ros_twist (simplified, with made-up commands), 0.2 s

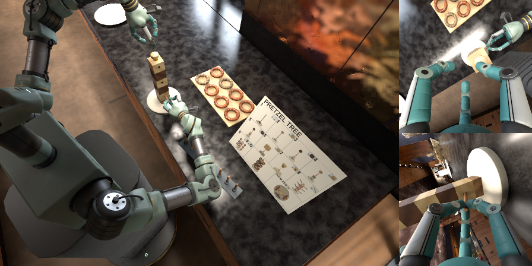R 542 117 998, 26 91 -32, -74 -3 -67, 6, tips 0 -10 146, 9 6 146, -11 6 146. L 584 237 1277, 23 -15 -96, -36 -93 6, 45, tips 0 31 147, 26 -15 146, -26 -15 147. Base. Camera 130 -457 1888, 37 33 -87, 68 -74 1

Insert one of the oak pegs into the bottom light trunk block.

right_twist: {linear: {x: 0.000, y: 0.000, z: 0.000}, angular: {x: 0.00, y: 0.00, z: 0.00}}
right_gripper: {position: 0.024}
right_thumb: {thumb_x: 0.000, thumb_y: -0.074, thumb_z: 0.003}
right_index: {index_x: 0.073, index_y: 0.036, index_z: 0.012}
right_middle: {middle_x: -0.083, middle_y: 0.041, middle_z: 0.018}
left_twist: {linear: {x: 0.000, y: 0.000, z: 0.000}, angular: {x: 0.00, y: 0.00, z: 0.00}}
left_gripper: {position: 0.045}
left_thumb: {thumb_x: 0.000, thumb_y: 0.000, thumb_z: 0.000}
left_index: {index_x: 0.000, index_y: 0.000, index_z: 0.000}
left_middle: {middle_x: 0.000, middle_y: 0.000, middle_z: 0.000}
cmd_vel: {linear: {x: 0.000, y: 0.000}, angular: {z: 0.00}}
